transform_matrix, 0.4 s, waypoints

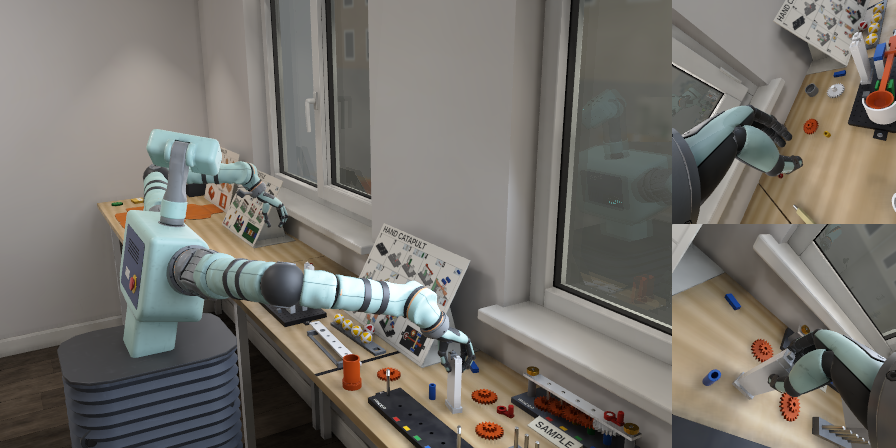R 540 -599 104, 0 0 -100, 98 -19 0, 13, tips 14 28 104, 19 54 104, 3 54 104. L 499 353 218, 0 0 -100, -87 50 0, 25, tips 13 -21 105, 18 -58 105, 4 -58 105. Base. Camera -274 -1656 816, 43 86 -27, 89 -46 -3
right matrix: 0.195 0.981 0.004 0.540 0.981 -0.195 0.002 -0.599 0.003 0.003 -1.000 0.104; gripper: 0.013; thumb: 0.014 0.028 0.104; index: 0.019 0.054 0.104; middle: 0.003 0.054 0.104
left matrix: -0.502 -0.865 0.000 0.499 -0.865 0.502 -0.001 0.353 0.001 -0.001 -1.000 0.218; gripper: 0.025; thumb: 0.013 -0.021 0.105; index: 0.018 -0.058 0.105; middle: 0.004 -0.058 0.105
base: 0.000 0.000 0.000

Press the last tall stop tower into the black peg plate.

right gripper: 0.000; thumb: 0.014 0.041 0.100; index: 0.019 0.047 0.102; middle: 0.003 0.048 0.101
left matrix: -0.502 -0.865 0.000 0.499 -0.865 0.502 0.000 0.353 0.000 0.000 -1.000 0.218; gripper: 0.024
